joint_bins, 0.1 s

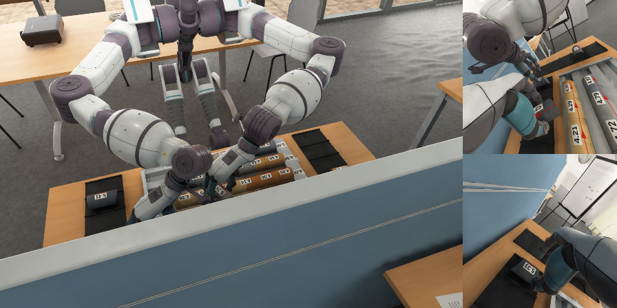R joints 122 33 -92 76 55 -112 122, 886 -296 92, 1 -10 -99, 9 -99 10, 49, tips 21 24 153, 29 93 155, 5 93 155. L joints 121 28 -89 85 99 -48 -16, 825 -84 111, 4 -10 -99, -36 93 -10, 41, tips 22 -27 153, 30 -88 154, 5 -89 154. Torso joints 340. Base. Camera 1406 -232 873, -67 21 -71, 31 95 -1

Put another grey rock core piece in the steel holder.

129 126 125 124 131 128 132 103 128 128 128 128 128 128 128 128 128 136 131 117 143 107 134 168 56 128 128 128 128 128 128 128 128 128 128 128 128 128
